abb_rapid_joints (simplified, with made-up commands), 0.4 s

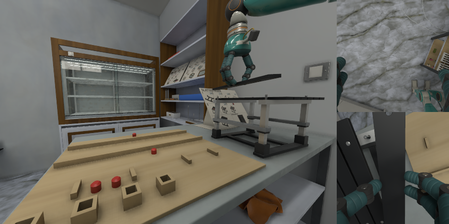R joints 83 129 -55 103 115 -102 -49, 290 -547 252, -5 -6 -100, 61 78 -8, 31, tips 0 -25 146, 12 23 146, -12 23 147. L joints 148 23 105 74 67 95 -155, 510 465 354, 26 0 -97, -1 -100 0, 126, tips 0 75 145, 12 -74 147, -12 -74 147. Torso joints 440. Base. Head -46 6. Camera 168 -66 183, 69 -71 -10, -72 -70 0
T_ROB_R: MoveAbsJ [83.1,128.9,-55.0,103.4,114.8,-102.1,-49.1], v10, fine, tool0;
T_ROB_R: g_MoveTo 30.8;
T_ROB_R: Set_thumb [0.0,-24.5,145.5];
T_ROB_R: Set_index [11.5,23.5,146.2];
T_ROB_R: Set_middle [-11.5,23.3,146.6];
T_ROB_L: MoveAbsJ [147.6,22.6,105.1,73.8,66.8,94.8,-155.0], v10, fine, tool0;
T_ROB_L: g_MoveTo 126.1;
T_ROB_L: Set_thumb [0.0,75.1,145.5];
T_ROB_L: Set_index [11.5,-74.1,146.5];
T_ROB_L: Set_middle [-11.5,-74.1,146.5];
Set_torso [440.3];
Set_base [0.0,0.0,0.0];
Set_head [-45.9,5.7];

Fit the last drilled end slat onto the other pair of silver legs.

T_ROB_R: MoveAbsJ [83.4,130.2,-60.0,101.6,111.8,-98.1,-66.4], v100, fine, tool0;
T_ROB_R: g_MoveTo 16.0;
T_ROB_R: Set_thumb [0.0,-11.4,141.0];
T_ROB_R: Set_index [11.5,14.5,143.8];
T_ROB_R: Set_middle [-11.5,12.9,143.6];
Set_base [0.0,-0.1,0.0];
Set_head [-45.9,5.9];
